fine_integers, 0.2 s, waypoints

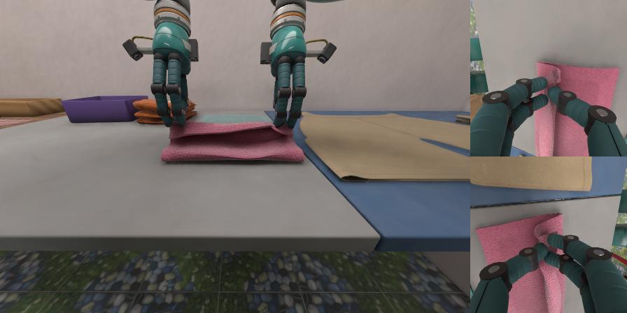R 481 -91 68, -35 1 -94, -94 1 35, 0, tips 0 -9 145, 12 7 147, -12 1 145. L 477 108 72, -35 0 -94, 94 0 -35, 0, tips 0 8 145, 12 -9 147, -12 -7 147. Base. Head 0 26. Camera 187 0 133, 90 0 -43, 0 -100 0
48100,-9058,6841,20228,-20384,-3729,0,0,-938,14527,1151,674,14704,-1152,127,14502,47742,10845,7234,-20264,-20310,3704,0,0,761,14479,1151,-936,14732,-1152,-741,14686,0,0,0,16,4495

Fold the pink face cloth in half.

49665,-9142,4959,19859,-20006,-4206,0,0,1984,12707,1152,-1799,13406,-1151,-1723,13378,49196,10841,5312,-19876,-19917,4304,0,0,-2031,12730,1152,1587,13403,-1152,1525,13441,-1,-1,0,16,4493
